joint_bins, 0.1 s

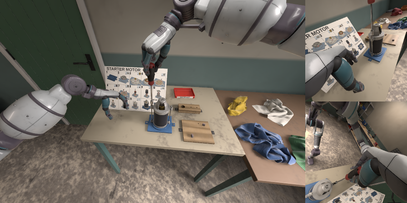R joints 124 31 -86 93 135 -76 -76, 643 52 380, 7 18 -98, -68 73 8, 11, tips 19 37 152, 25 82 154, 9 55 79. L joints 49 56 -22 116 80 -70 5, 619 244 126, -18 -25 -95, -81 58 0, 84, tips 22 -6 153, 33 -110 155, 9 -110 154. Torso joints 466. Base. Camera 207 8 610, 72 7 -69, 9 -100 0

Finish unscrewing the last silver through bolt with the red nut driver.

128 128 128 127 128 128 128 1 128 128 128 128 128 128 128 128 128 128 128 128 128 128 128 128 181 128 128 128 128 128 128 128 128 128 128 128 128 128
